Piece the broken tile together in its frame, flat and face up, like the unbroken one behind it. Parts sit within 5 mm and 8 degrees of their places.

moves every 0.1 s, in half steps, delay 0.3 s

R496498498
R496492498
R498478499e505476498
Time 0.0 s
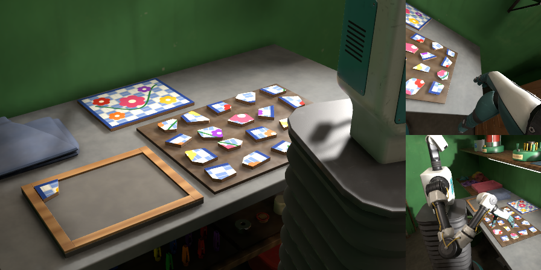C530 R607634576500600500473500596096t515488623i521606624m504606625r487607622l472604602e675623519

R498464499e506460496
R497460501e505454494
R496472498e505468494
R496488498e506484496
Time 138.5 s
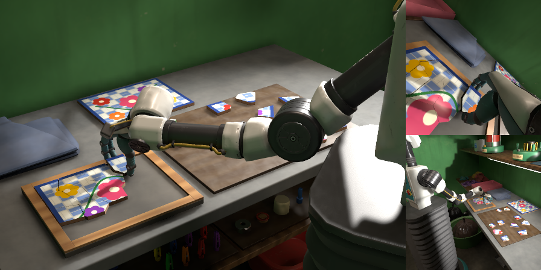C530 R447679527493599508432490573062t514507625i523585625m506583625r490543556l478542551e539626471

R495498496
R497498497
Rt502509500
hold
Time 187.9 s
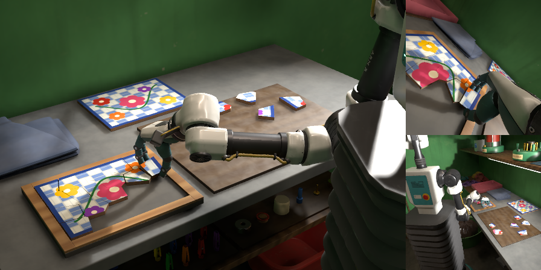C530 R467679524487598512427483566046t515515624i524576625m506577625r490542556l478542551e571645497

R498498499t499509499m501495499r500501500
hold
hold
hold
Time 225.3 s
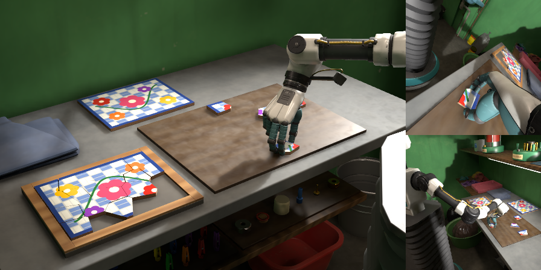C530 R546682552500600500440500420044t515518624i524577625m507577625r490540564l479539558e619610528

R500472496r500500497l500500498
R500466496t500509499i499496500r500500497l500500498
R501464498
R501470498r500501497l500501498
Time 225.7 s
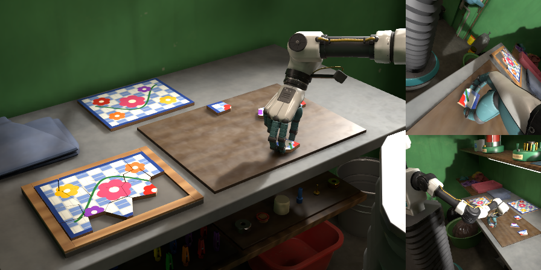C530 R546679552500600500440500420043t515517624i524575625m507576625r490540561l479539555e620607530

hold
R499494497
Rt501509499m499495499r499501499l500501499
hold
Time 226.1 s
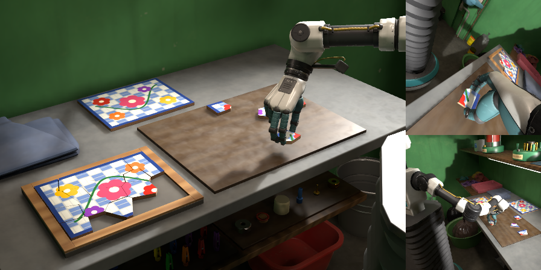C530 R546674552500600500440500420044t515517624i524576626m507576625r491541558l479540553e622602533

R495496496500502500500
R478490486499516502500r500501499l500501499
R457484474498532504500
R436484463498546504500
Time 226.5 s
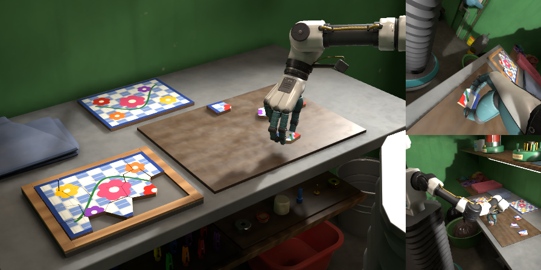C530 R546674552500600500440500420044t515517624i523576626m506576625r490542557l478541552e622602532

R421490456497556503500
R416492454498560505500
R416492454499560508500
R416494454499558508500
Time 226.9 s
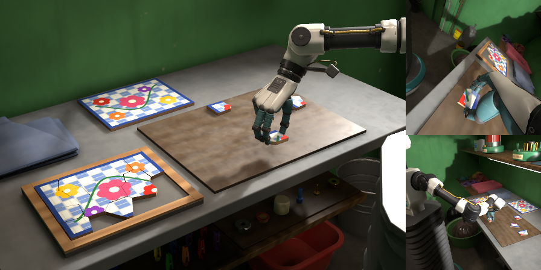C530 R531672544498600498415497447043t515517624i523576626m506576625r490542556l478542551e623605530

R417496454499556506500
R419496455499556506500t499509499i500496499r500501500
R419498455501558507500
R418500457501558507500
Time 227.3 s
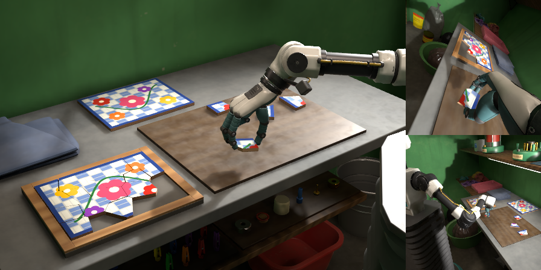C530 R516671536493600499402493481043t515517624i523576626m506576625r490542556l478542551e618623517

R417500454502558505500
R419500455505558504500
R418502453505558504500
R418504453505558504500
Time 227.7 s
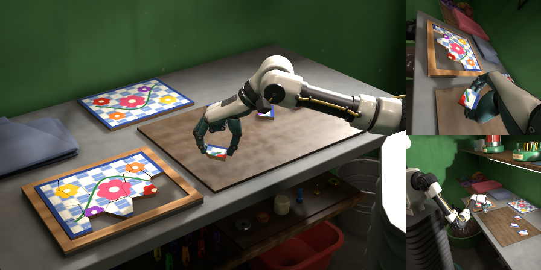C530 R499671527488599502403488522043t514517624i524575625m506576625r490543556l478542551e601640493

R420506453505556504500
R429506458505550504500
R444506464504540502500
R461506474504528502500
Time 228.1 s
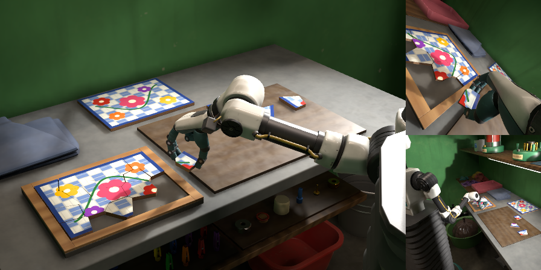C530 R482673518487599509421484559043t514517624i524575625m506576625r490543556l478542551e580642468

R477504483504516502500
R491502491502508501500
hold
hold
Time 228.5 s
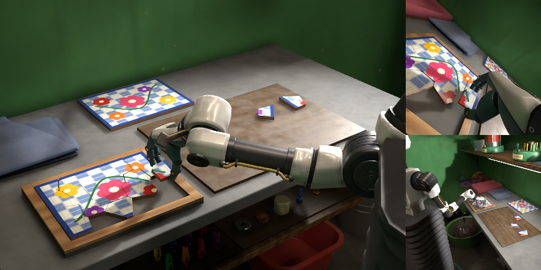C530 R473674513488598514436482575043t514517624i524575625m506576625r490543556l478542551e570638460

Rt502509499
hold
hold
hold
R503496497
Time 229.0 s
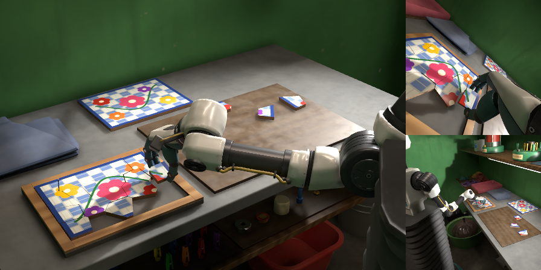C530 R473675513488598514437482575044t515517624i524575625m506576625r490543556l478542551e569638460

hold
hold
Rt499510499
hold
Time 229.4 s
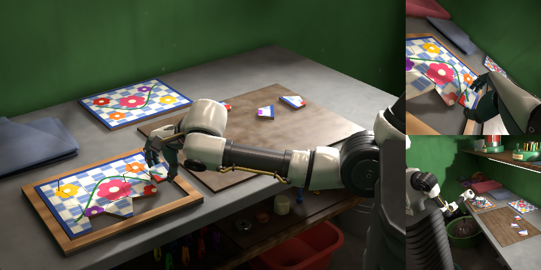C530 R473675513488598514437482575044t515517625i524575625m506575625r490543556l478542551e569638460

hold
R501502498500498500500
R503508497500496500500
R503514497
R501516498500498500500
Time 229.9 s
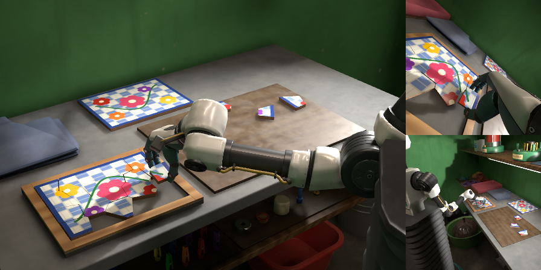C530 R473675513488598514436482575043t514517625i524575625m506576625r490543556l478542551e569638460

R501512498
R501506498
hold
R500496500
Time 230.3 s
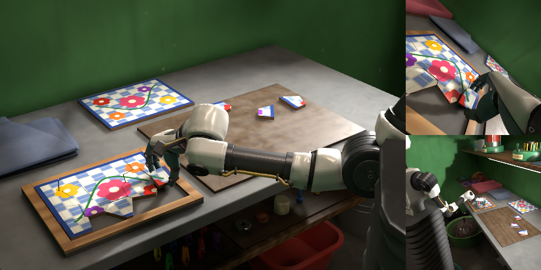C530 R473678513488598514435482574043t514517625i524575625m506576625r490543556l478542551e570638461

R499498502
R499498502t501509499
hold
hold
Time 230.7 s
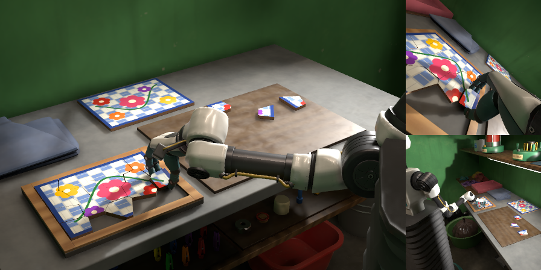C530 R473679513488598514435482574043t514517625i524575625m506576625r490543556l478542551e570638461

Rt501507499i500497500m500496499
R501500498t500502500i500499500m500499500
Rt500499500i500501500m500501500
Rt500497500i500503500m500503500
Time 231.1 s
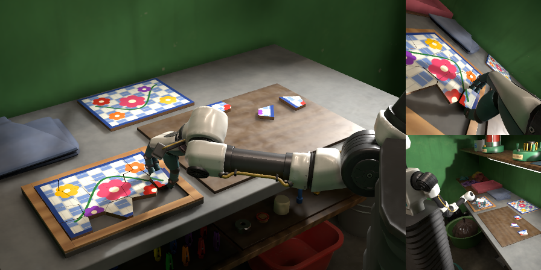C530 R473679513488598514435482574044t514517625i524575625m506576625r490543556l478542551e570638461

R501496498t500496500i500504500m500504500
R502492496
R502480496t500496500i500501500
R501470498498500499500t500499500r500499502l500499501
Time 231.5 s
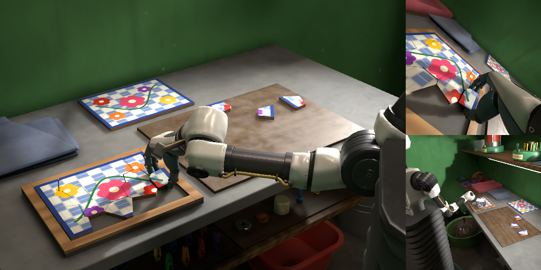C530 R473679514488598514435482574050t514515625i524579625m506579625r490543556l478542551e569638461

R498460499491500491500r500499504l501498505
R497460501483500484500r500497505l500499503
R497472501486500487500t501501500i500501500r500498506l501499506
R501488498r500500504
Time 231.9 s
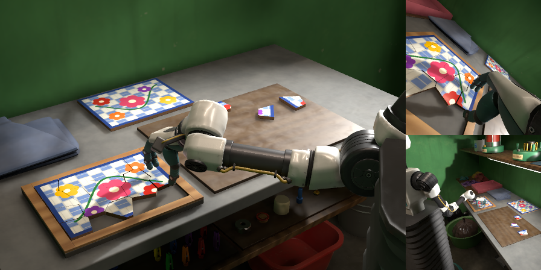C530 R473674513491599511435486574053t514513625i524580625m506580625r490542558l478541553e568637462

R503496497498500499500r500500504
hold
Rl500499501
R511494509500502500500t500488500i500512500m500512500r500500501
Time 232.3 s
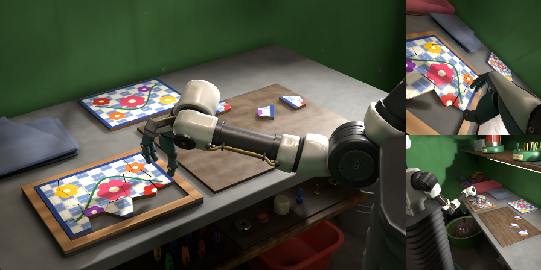C530 R472671514496600504434494575052t515513625i524580625m506580625r490540565l479540558e564635464

R529490533500504500500t500485500i500515500m500515500
R553488559500506500500
R573490581498508499500
R587492596498510499500
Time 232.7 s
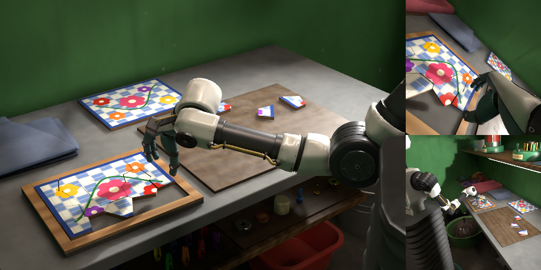C530 R475671517496600504435494576071t515504625i524590626m506590626r490540566l479539559e566636466

R589492599499510497500
R589494599501510498500
R588494598500510500500
R588496596498510499500
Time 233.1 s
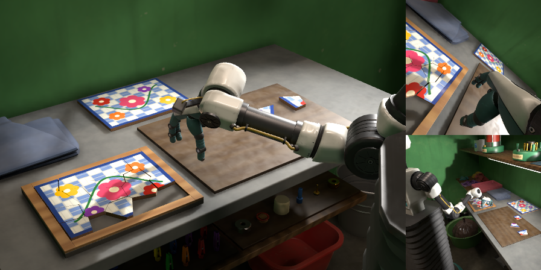C530 R494669539498600503441496581082t515498625i524595625m506595625r490540566l479539559e579639481

R589496599498510499500
R589498599498510499500
R588498598500510500500
R588500598501510498500
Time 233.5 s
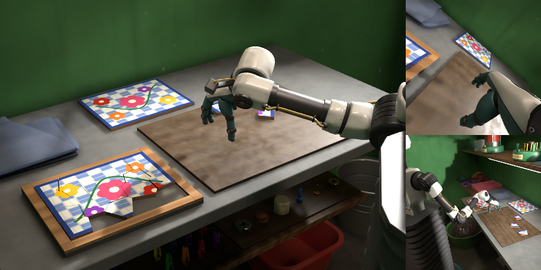C530 R512670560498600502447497585082t515498625i524595625m506595625r490540566l479539559e596636500

R588500598499510497500
R588500598498510499500
R586502597500510500500
R589504599500510500500
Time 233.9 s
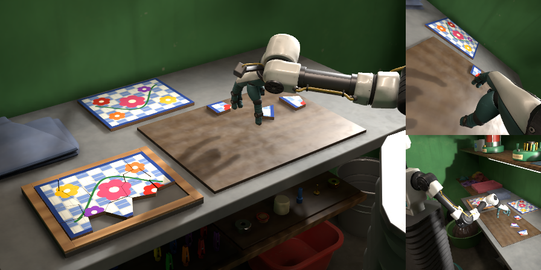C530 R531670581499600501453499588082t515498625i524595625m506595625r490540566l479539559e612624517

R589504599498510499500
R580504590500510500500
R569504577501510498500
R551504553501506498500
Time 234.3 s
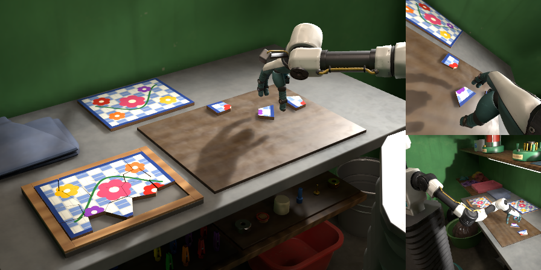C530 R547672600499600500458500591082t515498625i524595625m506595625r490540566l479539559e621611527

R533504534501504498500
R520504520
hold
hold
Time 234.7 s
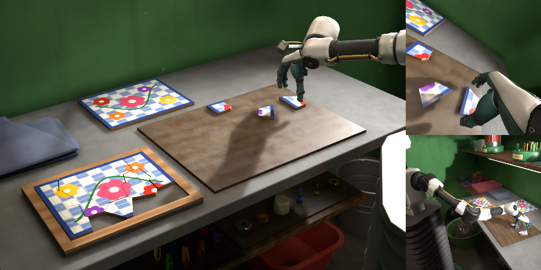C530 R558674613500600500463500593082t515498625i524595625m506595625r490540566l479539559e619608530

hold
hold
hold
hold
R500496496
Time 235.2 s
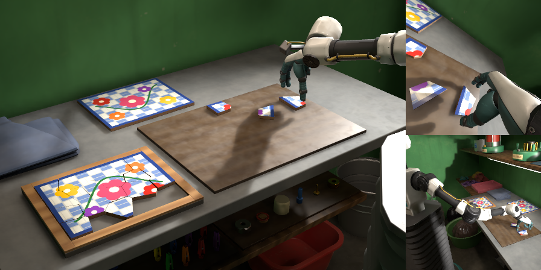C530 R559674614500600500463500593082t515498625i524595625m506595625r490540566l479539559e619608529

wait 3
R503516497
R505536498
R502538496
R499522497
R499510497
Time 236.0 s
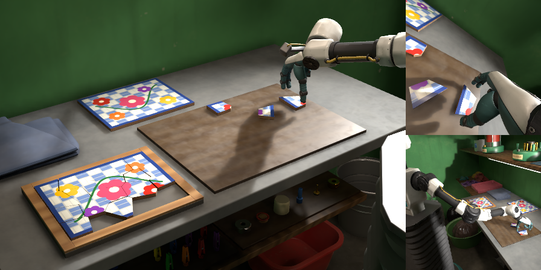C530 R560678614500600500463500593082t515498625i524595625m506595625r490540566l479539559e616611528

hold
hold
hold
hold
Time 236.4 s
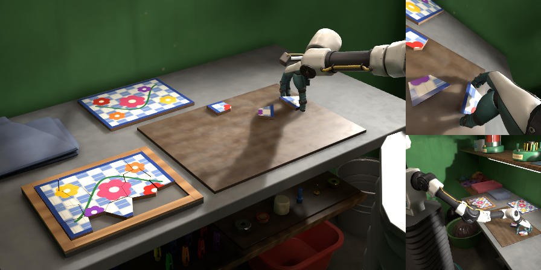C530 R559682614500600500463500593082t515498625i524595625m506595625r490540566l479539559e614613527

Rt500505500i500494500m500494500
Rt500511500i500488500m500488500
Rt500511500i500488500m500488500
Rt500510500i500489500m500489500
Rt500502500i499499500m500502500
Rt501506500i499497500m500502499r500500497l500501498
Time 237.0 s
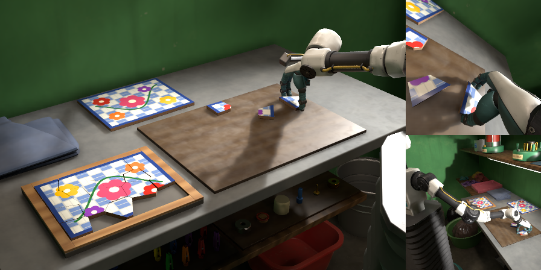C530 R559682615500600500463500593066t515505625i524587625m506585626r490540566l479539559e614613527

R500494496t501508500l501500497
R502490496t501509500i500494500m500497499r500500497l501501497
R502484496i500493500r500500497l501501498
R502476496t501509500i499492500m500496500r500500497l500500498
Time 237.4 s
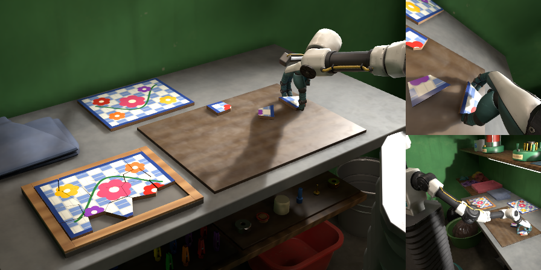C530 R559682614500600500463500593066t515506624i524588625m506585625r490540564l479539558e614613527

R500468496i499492500m500497500r500500497l500500498
R500462496r500500497l500500498
R500462496
R500476496r500501498l500501498
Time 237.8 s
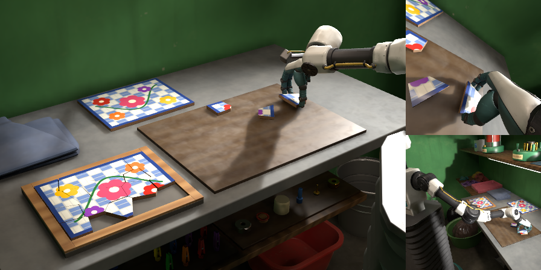C530 R560678614500600500463500593064t515506624i524587625m506583625r490540560l479540554e617611528

hold
hold
Rr499501498l500501499
hold
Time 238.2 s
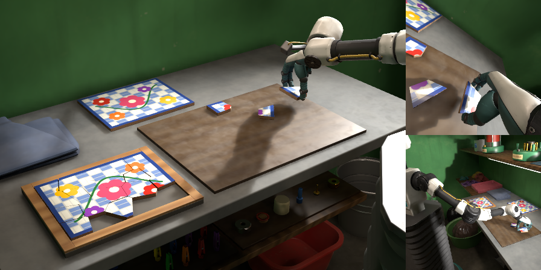C530 R560674614500600500463500593064t515506624i524587625m506583625r491541558l479541552e620608530

R491492485500496500500
R473486462502486501500r500502499l500500499
R451484432502474501500
R431486404502464501500
R420490390502460501500
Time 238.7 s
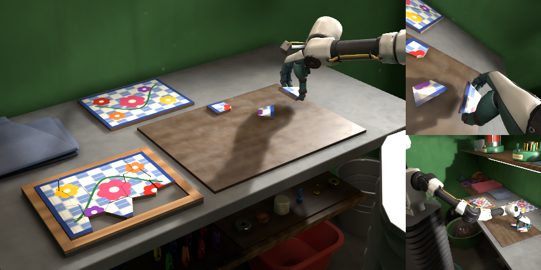C530 R556673609500600501457499590064t515506624i524587625m506583625r490543556l478542551e622607530

R415492386503458503500
R414494387503458503500
R414494387501456503500
R416494388501456503500
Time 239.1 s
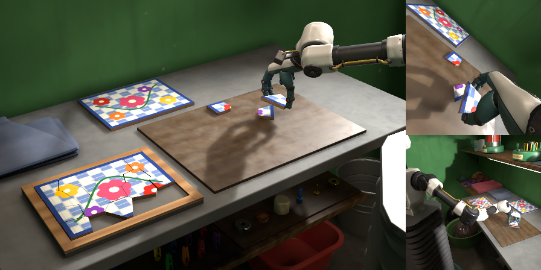C530 R542672590499600503436497577064t515506624i524587625m506583625r490543556l478542551e626609528

R416496388501456503500
R416496388501458503500
R414496387501458503500
R415498390500458504500
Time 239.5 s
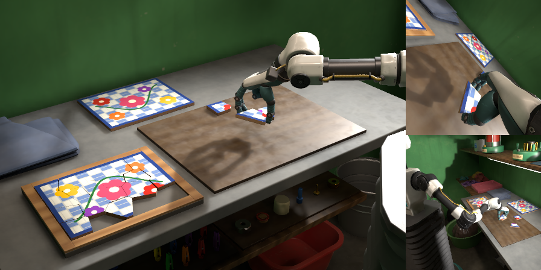C530 R524671567496600503415495553064t515506624i524587625m506583625r490543556l478542551e621620520

R415498390500456504500
R416500388501456503500
R417500391501458503500
R417500391498458504500
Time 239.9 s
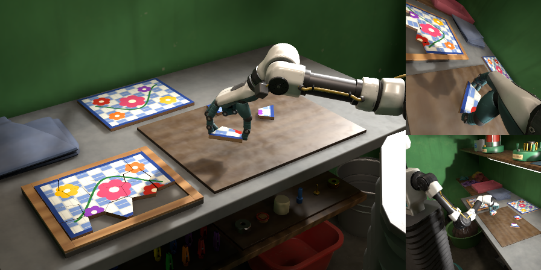C530 R504671540492600502402492520064t515506624i524587625m506583625r490543556l478542551e607633506

R416500388498456504500
R416500388500456504500
R416502388500456504500
R423502398498460504500
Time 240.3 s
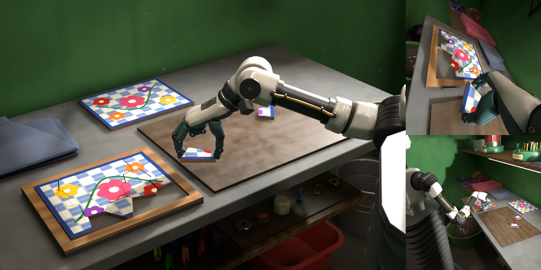C530 R489672520490600499401490494064t515506624i524587625m506583625r490543556l478542551e588639491

R435502414498468504500
R452504435499474502500
R469504456499482502500
R484502473499490502500
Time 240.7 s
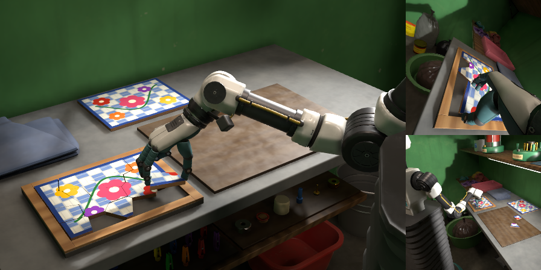C530 R471673497488599496408487464064t515506624i524587625m506583625r490543556l478542551e571637479

hold
hold
R501496498
hold
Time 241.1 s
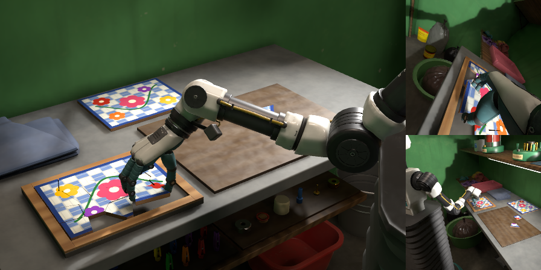C530 R468674493488599495410487458064t515506624i524587625m506583625r490543556l478542551e566635476

hold
R499502497
R497510497500502500500
R497514497
R502514496
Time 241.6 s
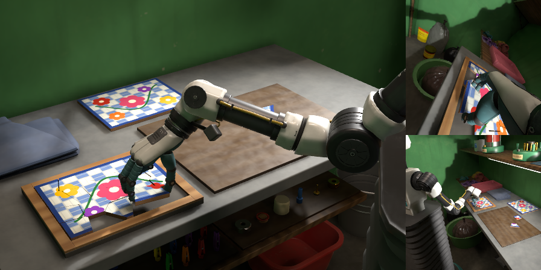C530 R467675493488599494410487458064t515506624i524587625m506583625r490543556l478542551e566634476

R502512496
R501508498
hold
hold
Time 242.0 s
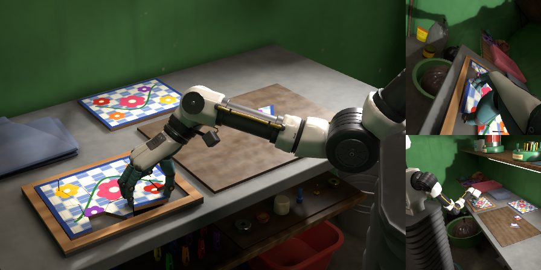C530 R467679492488599494410487459064t515506624i524587625m506583625r490543556l478542551e566634475

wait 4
R503498499
hold
hold
R503496499
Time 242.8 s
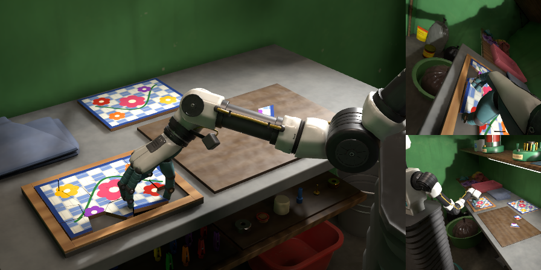C530 R467679493488599494410487459064t515506624i524587625m506583625r490543556l478542551e566634475

hold
hold
hold
Rt500505500i500496500m500499500
Rt500499500i500499500m500499500
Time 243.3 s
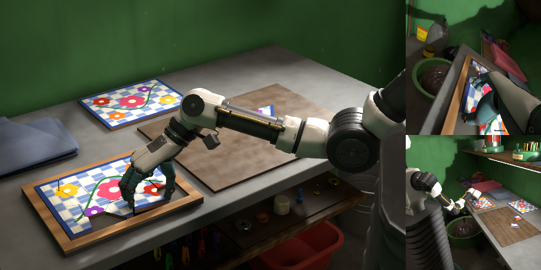C530 R467679493488599494410487459064t515506624i524587625m506583625r490543556l478542551e566634475

R500498496t500498500i500502500m500502500
Rt500496500i500505500m500505500
Rt500495500i500507500m500509500r500499502l500499501
Rt500495500i500504500m500508500r500496504l501498505
Rt500495500i500501500r500499505l500499504
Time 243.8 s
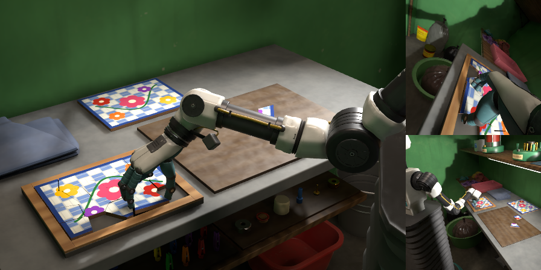C530 R467679493488599495410487459069t515504624i524589625m506585625r490543556l478542551e566634475

Rr500499503l501498504
Rt501497500r500501505l501499504
Rl501499504
R503496499t501499500
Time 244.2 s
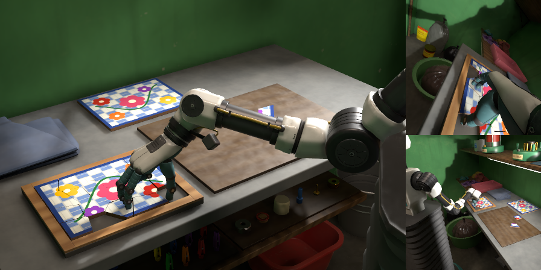C530 R467679492488599495410487459079t515499625i524593625m506593625r490541560l478540555e566634475

R503492499r500500502
R501484498l500500501
R501474498t500502500r500499501
R499464497503500497500t500503500r500499501
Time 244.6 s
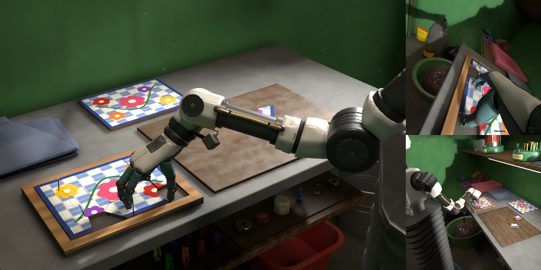C530 R467679493488599495410487459081t515498625i524593625m506593625r490541564l479539559e566634475

R499458497506500487500
R498466495507500484500
R500480496
R502494496
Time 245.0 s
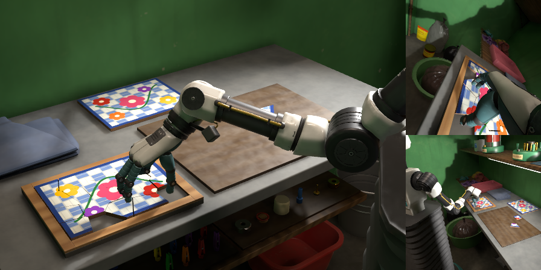C530 R467673493492600497409491459078t516500625i524593625m506593625r490540566l479539560e564633475

Rt499500500
hold
R504494502t500505500i500494500m500494501
R515492520500504500500t500511500i500488500m500489501
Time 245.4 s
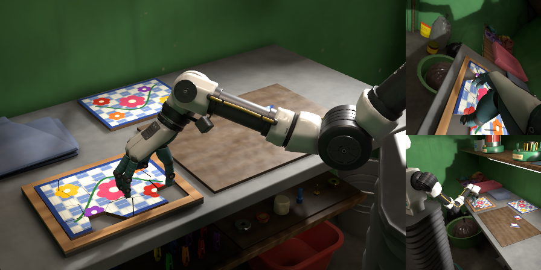C530 R467671493496600499409496459077t515501625i524593625m506593625r490540566l479539560e562632474

R533490543500510500500t500504500i500499500m500498500
R554490575500514500500t500504500i500498500m500498499r500500499l500501499
R568490594501518498500t500502500i500496500m500496500r499500500l500501500
R576492604501520498500i500496500m500495500
